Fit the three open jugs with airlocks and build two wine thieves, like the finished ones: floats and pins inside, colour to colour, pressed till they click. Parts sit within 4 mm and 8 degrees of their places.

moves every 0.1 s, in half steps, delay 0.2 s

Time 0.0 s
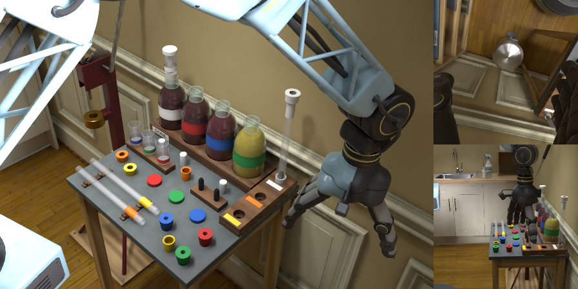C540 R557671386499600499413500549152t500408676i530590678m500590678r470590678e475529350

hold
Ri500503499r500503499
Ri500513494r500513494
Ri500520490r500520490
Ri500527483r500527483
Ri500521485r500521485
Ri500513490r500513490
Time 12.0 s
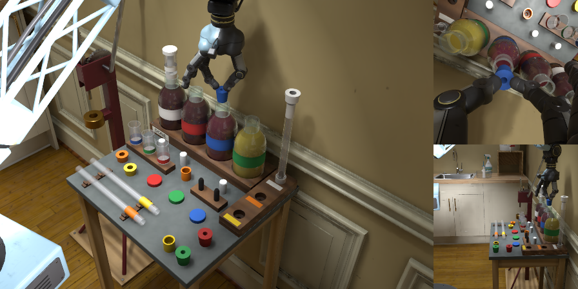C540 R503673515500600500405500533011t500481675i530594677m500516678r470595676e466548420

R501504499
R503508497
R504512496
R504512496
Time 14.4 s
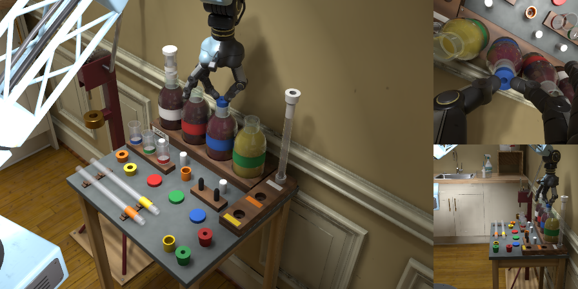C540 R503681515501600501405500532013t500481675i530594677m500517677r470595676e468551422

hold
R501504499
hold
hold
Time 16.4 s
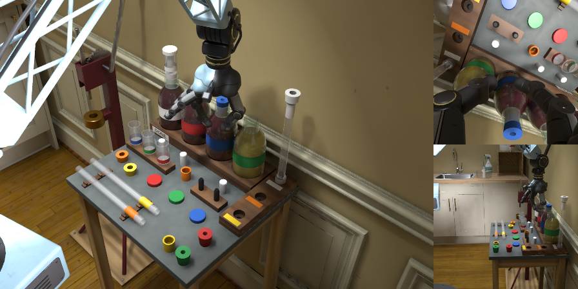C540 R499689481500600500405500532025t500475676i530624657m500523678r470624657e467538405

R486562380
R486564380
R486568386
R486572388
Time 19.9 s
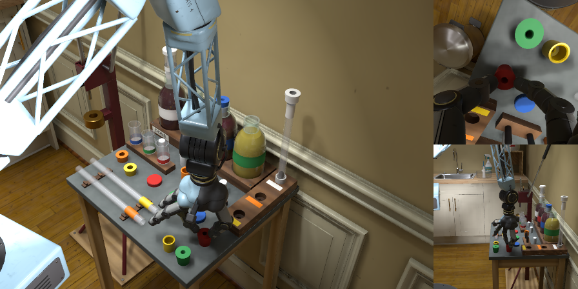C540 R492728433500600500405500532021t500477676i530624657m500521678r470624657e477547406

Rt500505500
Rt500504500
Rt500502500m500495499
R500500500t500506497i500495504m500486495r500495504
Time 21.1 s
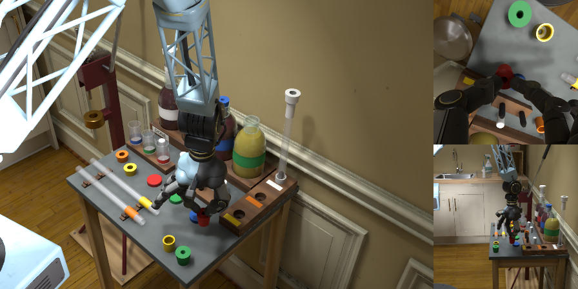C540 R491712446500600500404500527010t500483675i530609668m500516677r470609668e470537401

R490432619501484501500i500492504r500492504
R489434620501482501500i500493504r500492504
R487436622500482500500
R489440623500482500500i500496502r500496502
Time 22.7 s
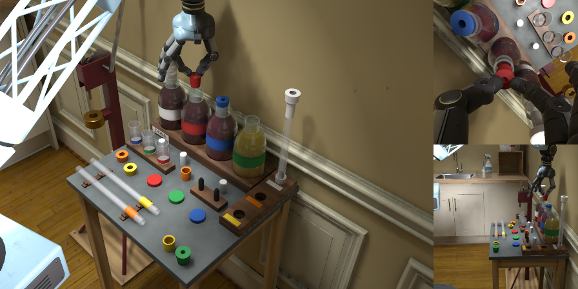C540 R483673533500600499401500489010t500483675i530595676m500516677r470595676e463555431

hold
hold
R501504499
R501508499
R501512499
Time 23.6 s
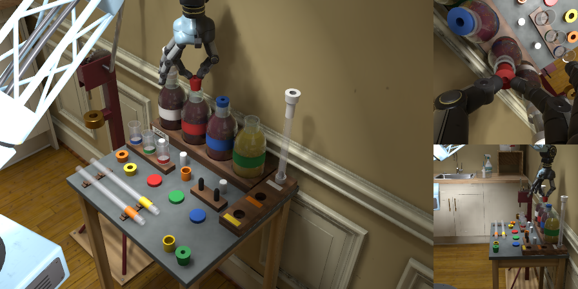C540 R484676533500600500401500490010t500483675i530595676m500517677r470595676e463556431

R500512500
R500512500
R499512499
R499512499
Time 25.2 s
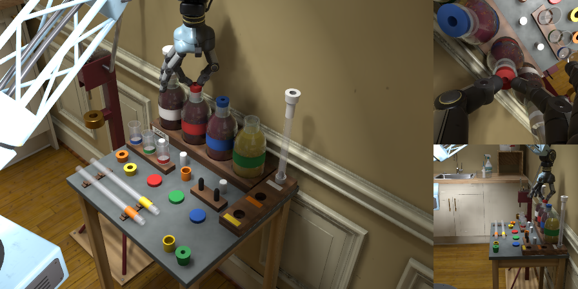C540 R484681533501600500401501490011t500483675i530595676m500518676r470595676e464559433

hold
hold
hold
hold
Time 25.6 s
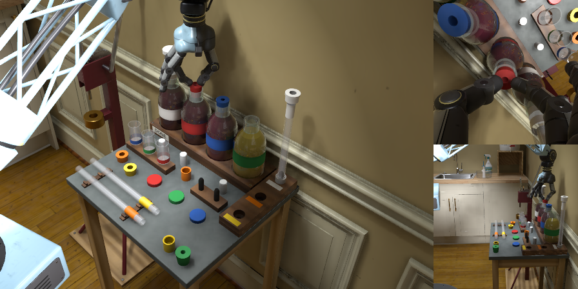C540 R484681533500600499401500490011t500483675i530595676m500518677r470595676e464559433

hold
R499502499t500512495i500501500m500480492r500501499
R499500499t500506497i500512494m500488495r500512494
Rt500497500i500520489m500499500r500517491
Rt500492501i500526483m500505501r500522486
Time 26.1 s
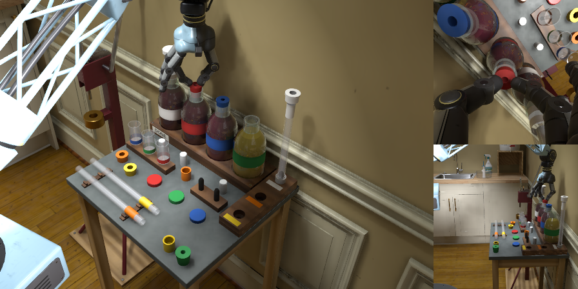C540 R484681533500600500401500490011t500483675i530598675m500518677r470598675e464558432

Rt500492501i500517487m500506501r500516489
R500498497t500492501i500510492m500507502r500513490
R500484494t500493501m500502501
R500468486
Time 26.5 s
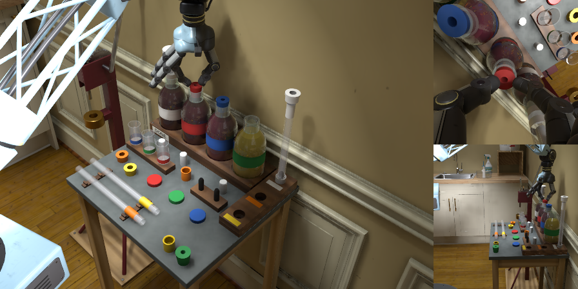C540 R484681533500600500401500490023t500477676i530623659m500523678r470621660e464558432

R498470456500504500500t500499500r500502498
R496490421500508500500t500502500r500501499
R497514391500510500500
R496528376500512503500
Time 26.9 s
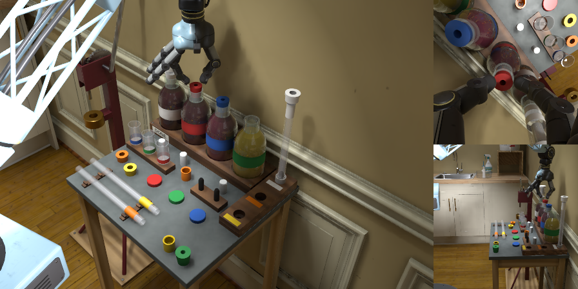C540 R484677524500600500400500492026t500473676i530625657m500523678r470624657e463550425

R496540370500516503500
R497544371499518501500
R496548373499518501500
R496550376499518501500
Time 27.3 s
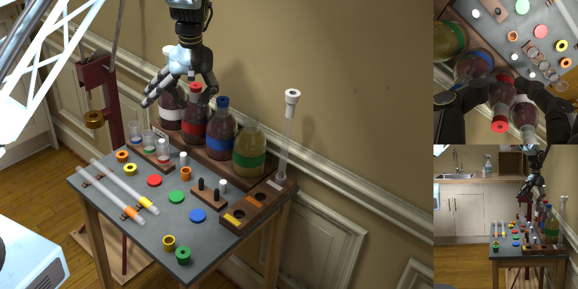C540 R483684498500600501400500503024t500475676i530625657m500523678r470624657e463539412

R496550376499518501500
R496552376497520500500
R494554377499520499500
R497556377500520500500
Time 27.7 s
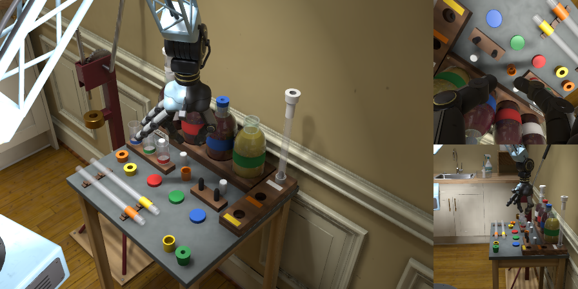C540 R481694472500600500401500517024t500475676i530625657m500523678r470624657e462533404

R497556377499518501500
R497556377499518501500
R496558378500516500500
R494560380500514500500
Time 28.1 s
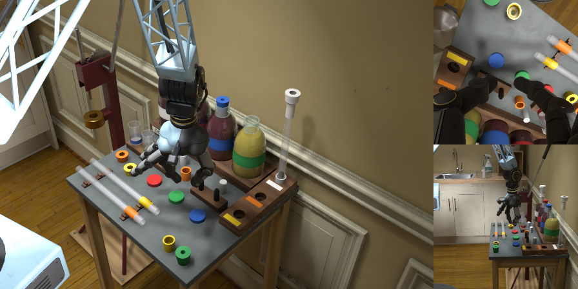C540 R481706447500600501405499530024t500475676i530625657m500523678r470624657e463532400

R496562390497512500500
R496560404497510500500
R496552432499508499500
R498540459
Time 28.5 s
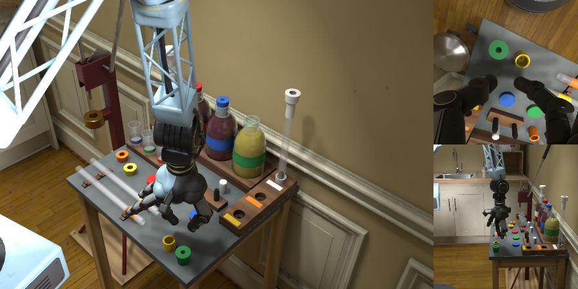C540 R479719424499600500408499539024t500475676i530625657m500523678r470624657e468536402

R500522483
hold
hold
hold
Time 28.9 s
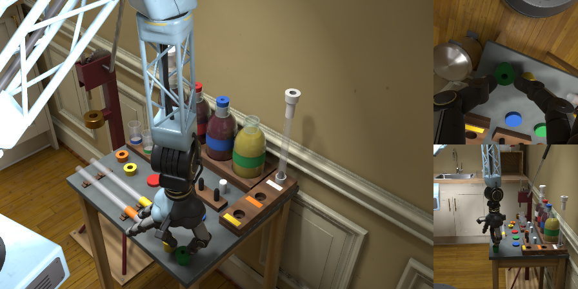C540 R479724418500600500408500540024t500475676i530625657m500523678r470624657e469540406

hold
hold
R499502501
R500506503
R500510503
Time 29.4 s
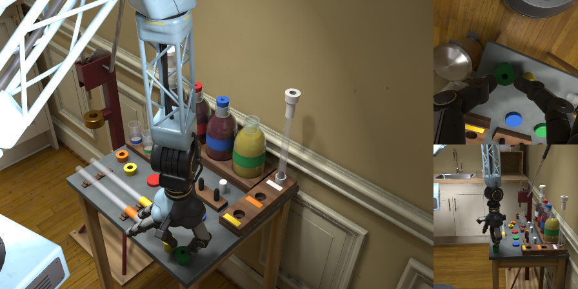C540 R479724418500600500408500540024t500475676i530625657m500523678r470624657e469540406

R499512501
R499512501
R500512500
R501512499
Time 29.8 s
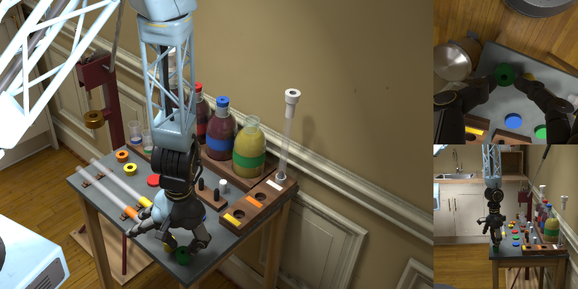C540 R479726419500600500408500540024t500475676i530625657m500523678r470624657e469542409

R500510500
R499510501
R500498500
R500496500
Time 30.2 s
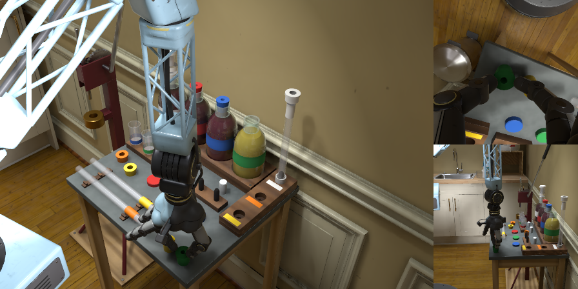C540 R479728419500600500408500540024t500476676i530625657m500523678r470624657e470544411

hold
hold
hold
hold
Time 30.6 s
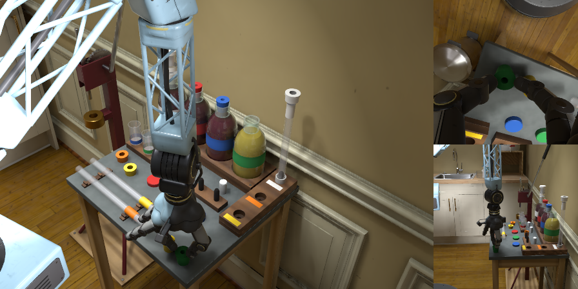C540 R479728419500600500408500540024t500475676i530625657m500523679r470624657e470543410

R499500501t500503500m500496500
Rt500505500m500494500
R499500501499502501500t500505500m500498500
Rt500506500
Rt500506500m500500499
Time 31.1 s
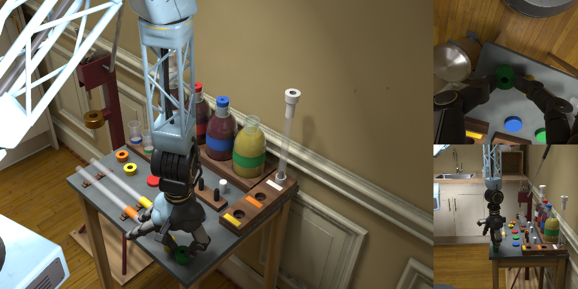C540 R479728419500600500408500540020t500477676i530625657m500521679r470624657e470543410

Rt500506499
R499502499t500506497i500499501m500488496r500498502
Rt500510495i500495504m500480493r500493506
R500500497t500513494i500491507m500475490r500493506
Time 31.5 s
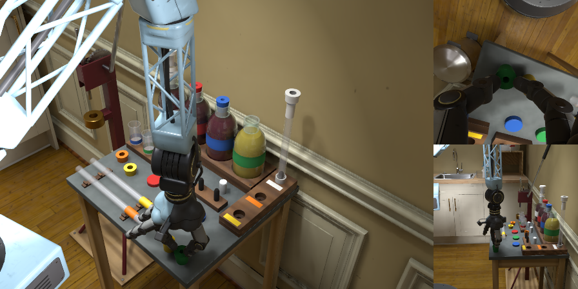C540 R479728419500600500409500541016t500482676i530625657m500521678r470624657e470543410

R501496499i500492506r500492506
R506474506500498500500i500492506r500492506
R512446520500496500500i500492505r500492506
R527422546501494501500i500492505r500492505
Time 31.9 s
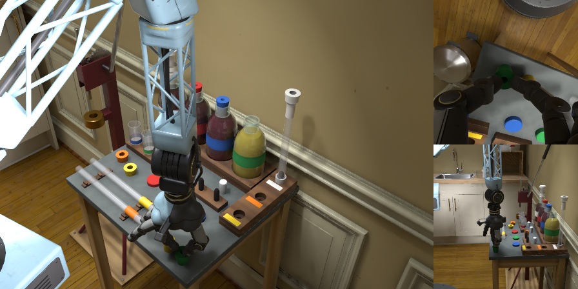C540 R479727419499600500409500541010t500483675i530616664m500516677r470616664e470541408

R542412572501492501500i500492505r500492505
R553410591500488500500i500492505r500492505
R556414600500486500500i500492505r500492505
R559420605500486500500i500492504r500493504
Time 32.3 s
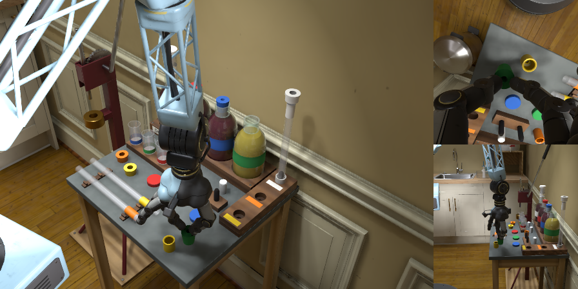C540 R485711430500600500407500536009t500483675i530606671m500516677r470606671e468532393

R561426607501484501500
R561428610501484501500i500496502e511510503
R561430610500484500500
R562432611501484499500
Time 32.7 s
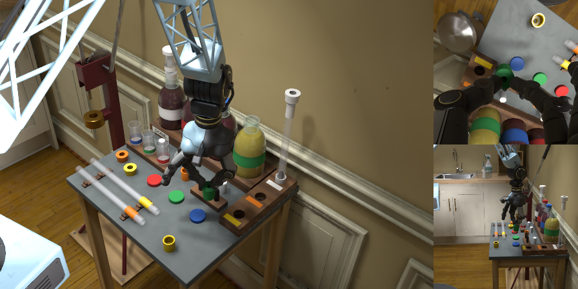C540 R498695451499600500403499525009t500483675i530597675m500516677r470599675e470532389

R563434610501484499500
R565436611501486499500
R562440611501488499500
R555452601501490499500
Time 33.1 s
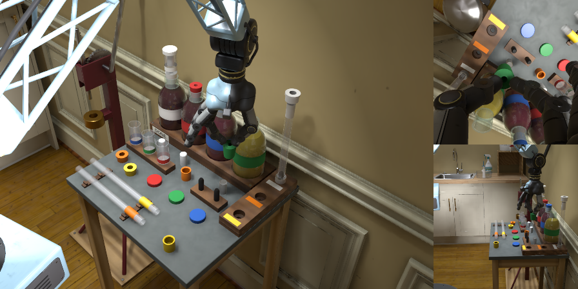C540 R511680474499600500401499514009t500483675i530596676m500516677r470598675e474538395

R548468583500492500500
R532492556
R517510531501498499500
R506512511
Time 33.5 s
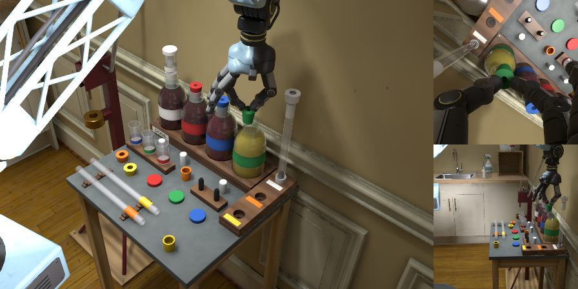C540 R522671493499600499400499508009t500483675i530596676m500516677r470598675e479547404

hold
hold
hold
R500502500
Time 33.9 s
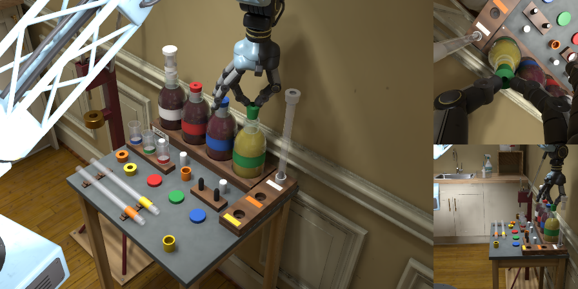C540 R523673496499600500400499507010t500483675i530596676m500516677r470598675e479548405

R500506500
R500510500
R500512500
R500512500
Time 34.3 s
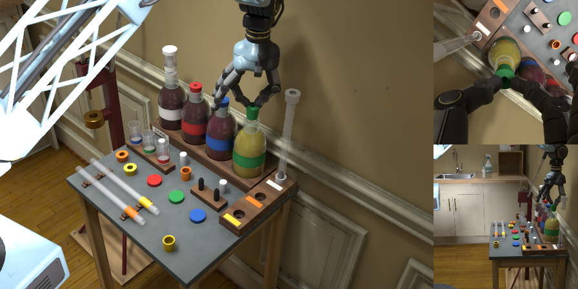C540 R523674496500600500400500507010t500483675i530596676m500516677r470598675e479549405

R500512500
R499512499
R499512499
R500512500
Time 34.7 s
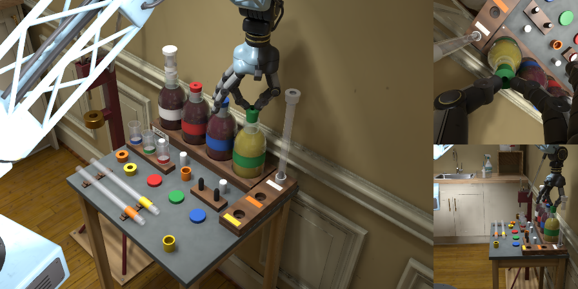C540 R523677496500600500400500507010t500483675i530596676m500516677r470598675e480550406

R500512500
R500512500
R499512501
R499512501
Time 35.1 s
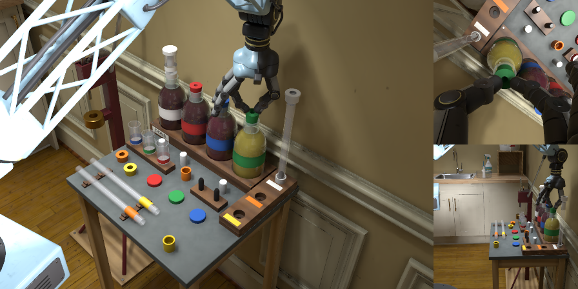C540 R523679496500600500400500507010t500483675i530596676m500516678r470598675e481551406

R500510500
R500512497
R501516499
R501520499
